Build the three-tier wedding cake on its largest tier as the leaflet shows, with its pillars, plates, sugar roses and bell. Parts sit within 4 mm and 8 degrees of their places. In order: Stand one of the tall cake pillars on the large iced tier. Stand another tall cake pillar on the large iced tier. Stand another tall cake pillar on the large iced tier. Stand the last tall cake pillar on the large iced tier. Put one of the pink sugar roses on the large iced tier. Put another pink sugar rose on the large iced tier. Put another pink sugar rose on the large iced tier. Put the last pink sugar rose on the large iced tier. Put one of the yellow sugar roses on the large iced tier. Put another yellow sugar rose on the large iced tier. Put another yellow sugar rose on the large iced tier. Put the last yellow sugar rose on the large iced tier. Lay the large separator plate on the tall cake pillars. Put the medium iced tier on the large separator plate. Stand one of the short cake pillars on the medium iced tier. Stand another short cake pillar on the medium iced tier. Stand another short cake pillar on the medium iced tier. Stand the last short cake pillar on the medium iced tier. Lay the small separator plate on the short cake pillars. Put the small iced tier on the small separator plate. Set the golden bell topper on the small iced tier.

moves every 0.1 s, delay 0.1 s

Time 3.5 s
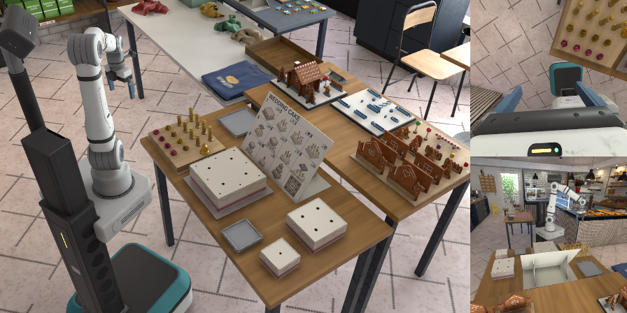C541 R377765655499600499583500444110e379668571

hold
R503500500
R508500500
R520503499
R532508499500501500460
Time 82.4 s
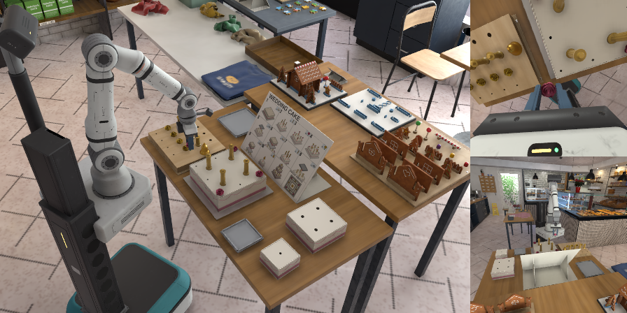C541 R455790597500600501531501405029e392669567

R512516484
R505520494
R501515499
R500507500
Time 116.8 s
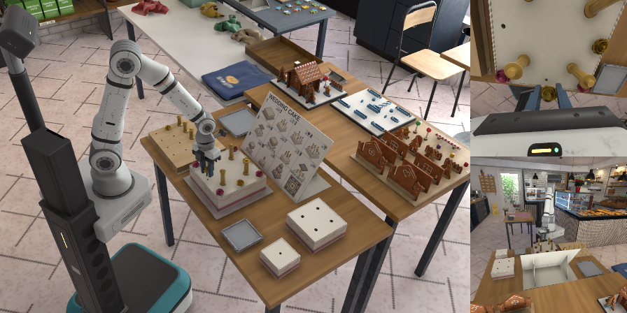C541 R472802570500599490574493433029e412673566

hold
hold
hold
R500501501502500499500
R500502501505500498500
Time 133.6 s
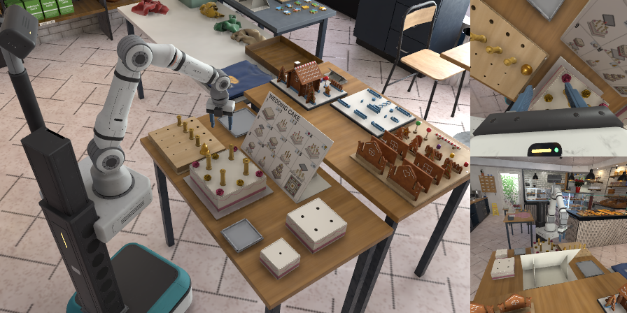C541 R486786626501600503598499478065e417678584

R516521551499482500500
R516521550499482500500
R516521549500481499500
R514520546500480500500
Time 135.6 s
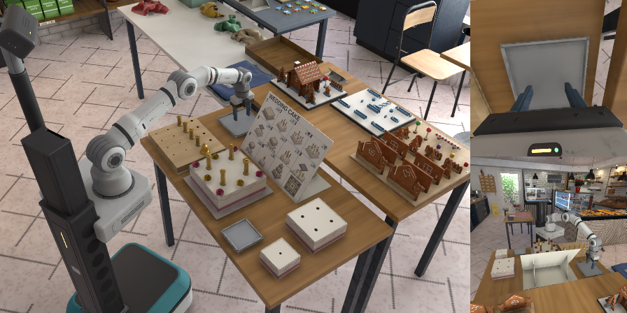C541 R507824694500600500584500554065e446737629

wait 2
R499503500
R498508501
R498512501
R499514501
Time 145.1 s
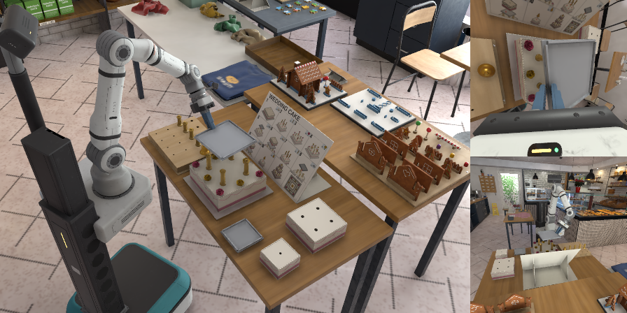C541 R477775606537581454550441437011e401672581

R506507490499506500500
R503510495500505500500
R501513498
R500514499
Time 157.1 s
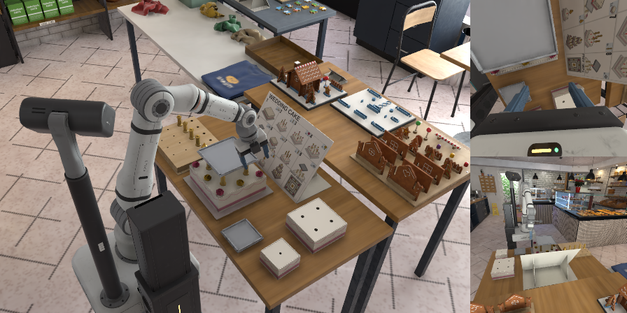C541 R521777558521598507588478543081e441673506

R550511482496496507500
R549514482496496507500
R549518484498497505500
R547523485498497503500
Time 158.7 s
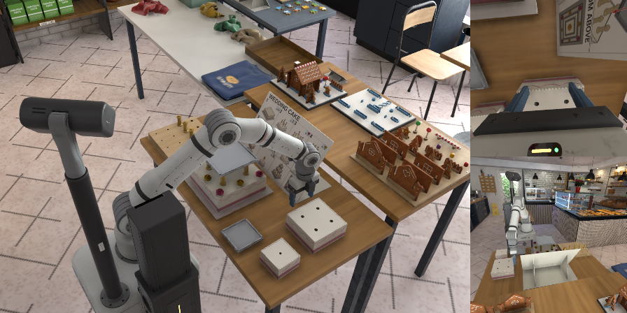C541 R562812543500600500584500554081e489704515

hold
R500505504
R500512507
R500522506
R500529502
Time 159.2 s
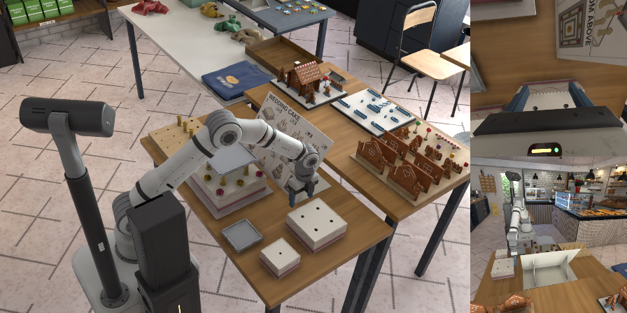C541 R562816545500600500584499554081e489705516

R500531499
R502528497
R508517491500502500500
R514507484500505500500
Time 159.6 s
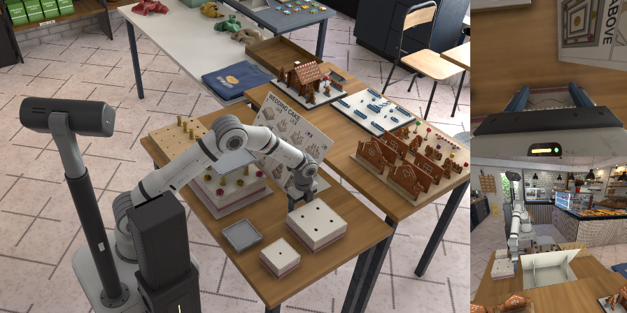C541 R563828544500600500584500554081e494711518

R520501480500507500500
R523501479500509500500
R524500480500510500500
R524500481500512500500
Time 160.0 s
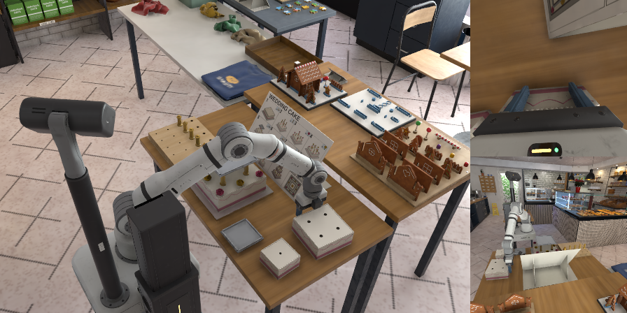C541 R571828536500600500589500545081e498716514

R524500482500513500500
R525500482500514500500
R525500482500514499500
R525500482500515499500
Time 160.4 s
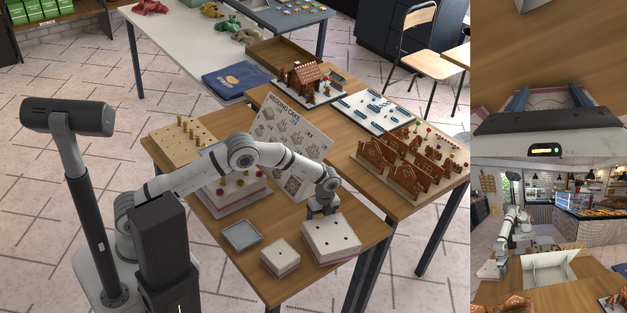C541 R582828529500600500596500527081e503722510

R524500482500515500500
R522500483500514500500
R516500487500511500500
R510499493500507499500
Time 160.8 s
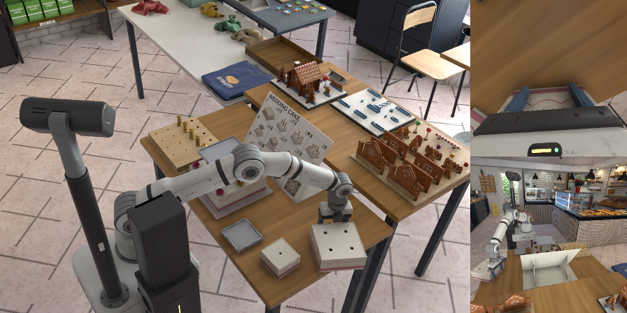C541 R591828521500600500600500507081e508730506

R505494498
R502487502
R500475503
R500465501
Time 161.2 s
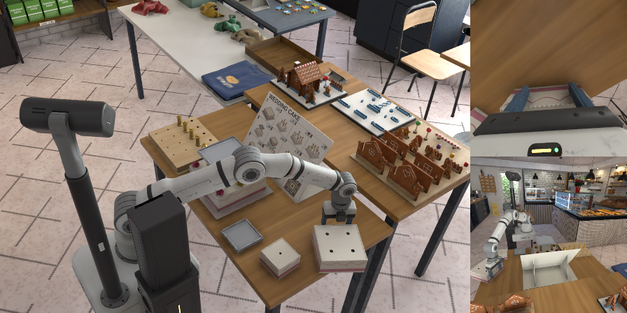C541 R593825521500600500600500502081e508731505

R500463496
R500469490
R500481483500501501500
R500490479
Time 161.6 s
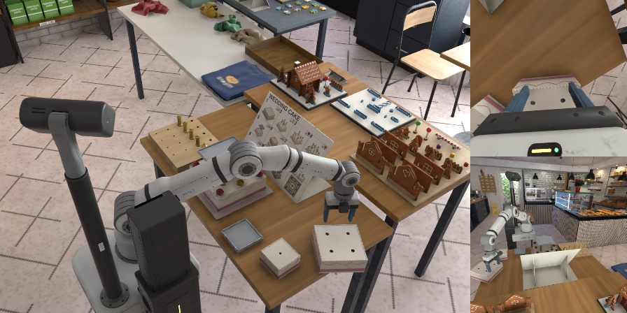C541 R593811518500600500600500502081e506724503

R500497484
R500499492
hold
hold
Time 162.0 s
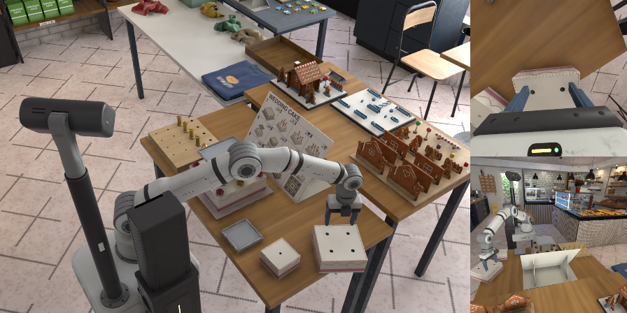C541 R593810513500600501600500502081e505723500

hold
R495499499
R488499498
R476498496
R465499495
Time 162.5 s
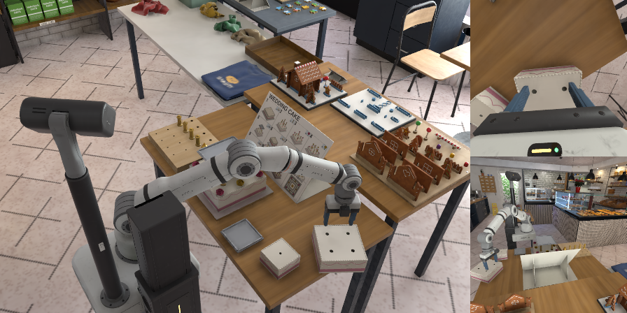C541 R591810512500600501600500502081e504720500

R456499494
R451499493
R449499493
R449499493
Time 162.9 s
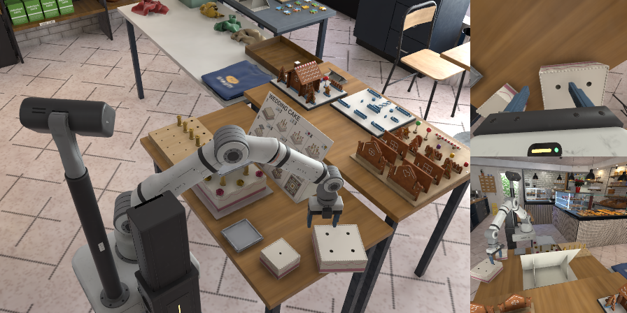C541 R574810510500600501600500501081e494705499

R449500493
R449500493
R449499493
R450499493
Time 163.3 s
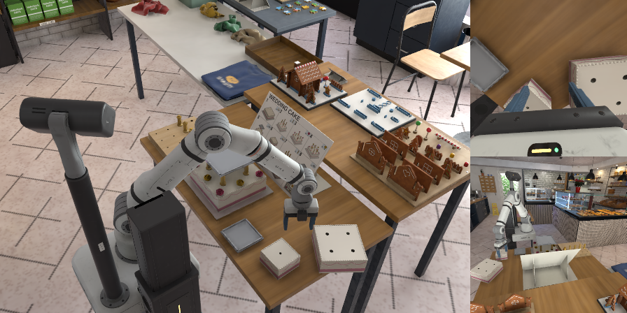C541 R553810507500600500600500501081e481692497

R454500493
R460500494
R471499496
R482499498
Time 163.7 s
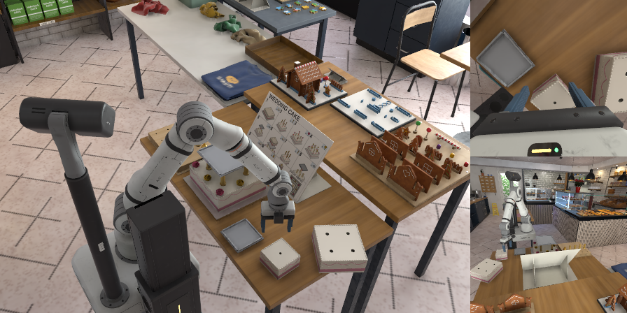C541 R533810504500600500600500501081e470683495

R491500499
R497500500500499500500
hold
hold
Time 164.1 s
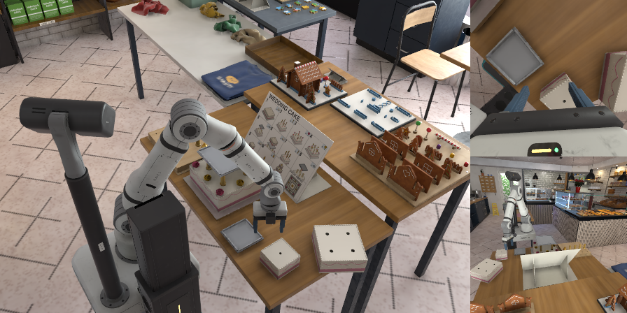C541 R528809504500600500600500502081e466681495

hold
B496500497
B490500492
B483500485
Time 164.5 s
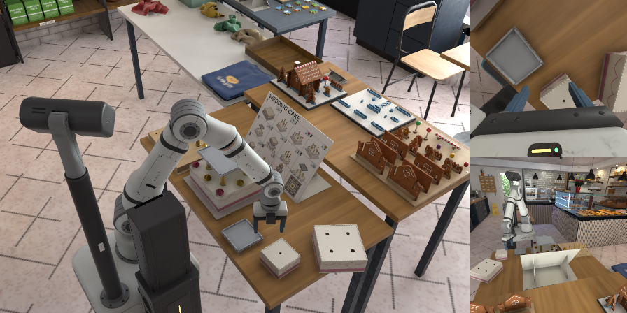C541 R529809503500600500600500502081e467682494

B475501477
R501500499 B469501470
B463501466
B458502460
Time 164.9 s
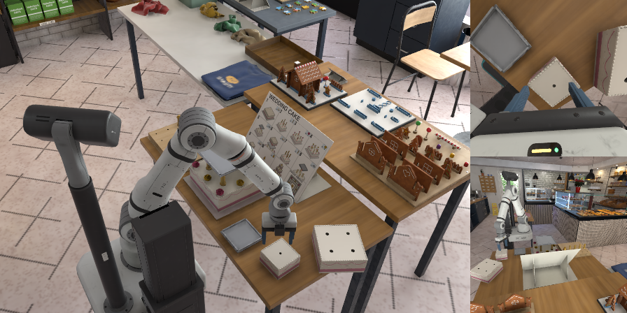C541 R537809488500600500600500497081e473682485

B453503456
B450504453
R500500499 B449505452
B449506454
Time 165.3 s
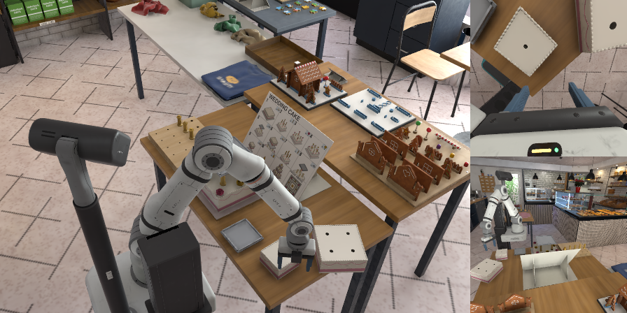C541 R549809461500600500599500487081e484682464

B450507458
B453507465
B456508471
R499500501 B460509479
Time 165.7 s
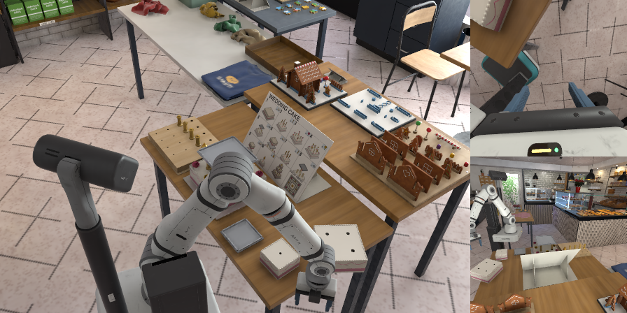C541 R559809427500600500596500473081e495682439

R499500501 B465510485
R500500501 B471511488
B477512494
R500500501 B483513500
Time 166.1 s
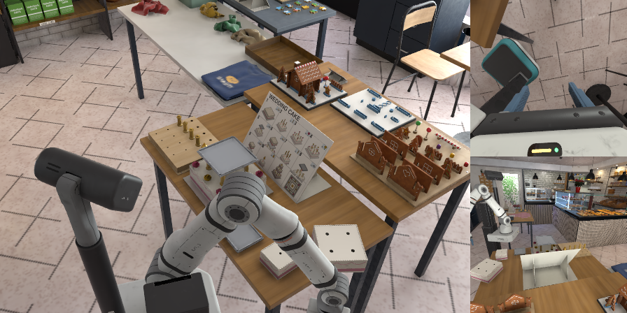C541 R563809407500600500594500467081e501682422

hold
hold
hold
hold
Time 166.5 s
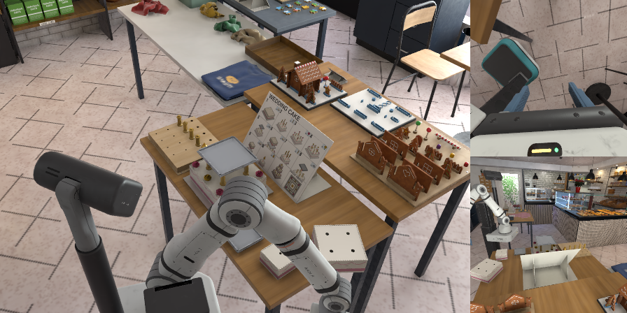C541 R563809405500600500594500467081e502682419

hold
hold
R499502503501501501500 B500500500
R497504505502503503500
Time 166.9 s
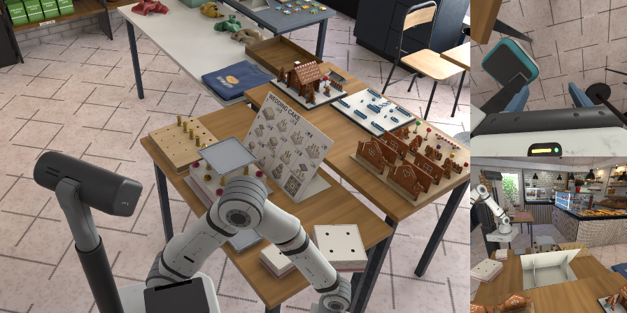C541 R563809405500600500594500467081e502682419

R494509512505506506500
R492514515507508508515
R491517519509510510500
R491517524510511511500
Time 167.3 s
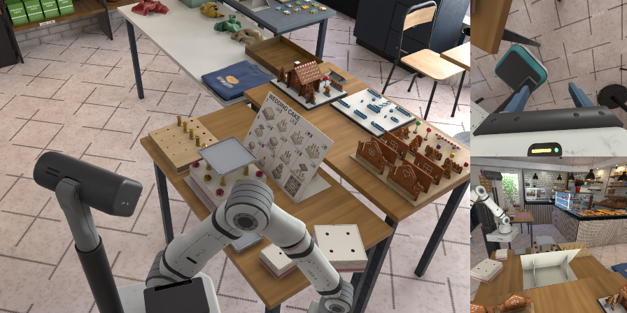C541 R561814411491599509590511459081e506684419

R491516525510512511500
R492515525511512511500
R494512526511512511500
R496511526511512511500
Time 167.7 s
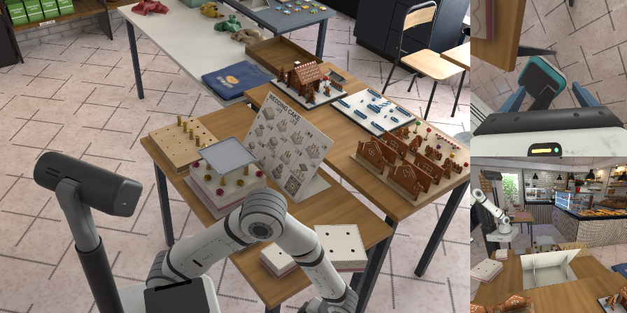C541 R557820421479594526579532448096e514690417

R498510526511511511500
R499509526511511511500
R501508527512512511500
R503506527512512511500
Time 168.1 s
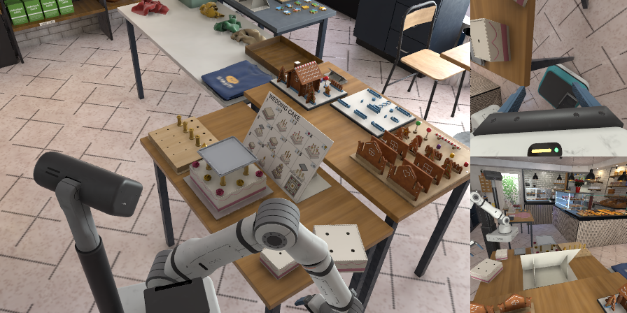C541 R557824432470584544563552442096e522697416

R505505527512511510500
R508504527512511510500
R510503526512511510500
R513502526513512509500
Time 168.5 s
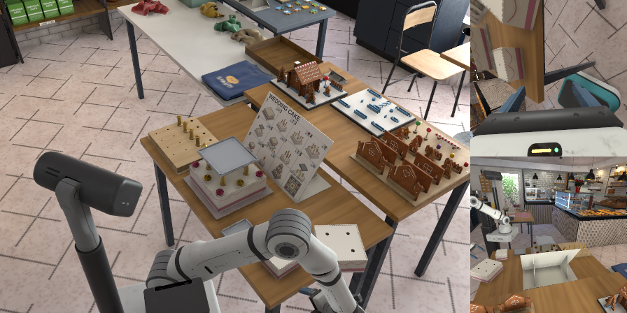C541 R560826443467570563544570444096e529705415

R515501525513512509500
R517501524513511509500
R519500523514511508500
R521499522514511507500
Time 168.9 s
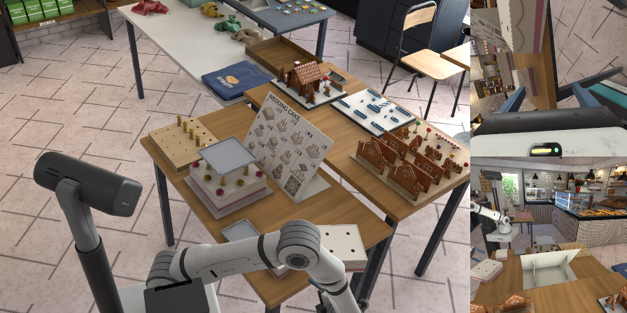C541 R566827454470553580526585453096e536714415

R523499520515511507500
R525499518515511507500
R527498516515511506500
R528497515516511505500
